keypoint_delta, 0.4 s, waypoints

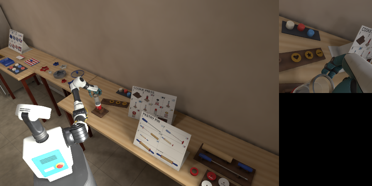R -474 1154 1380, 0 100 0, 93 0 37, 57, tips 15 9 124, 24 81 125, 5 82 125, -10 42 57, -22 41 51. Base. Camera 1380, -4 64 77, 100 6 0

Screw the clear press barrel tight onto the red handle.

R501500500542500452456500550t500498500i500504500m501503500r500499508l500499506 B500500500
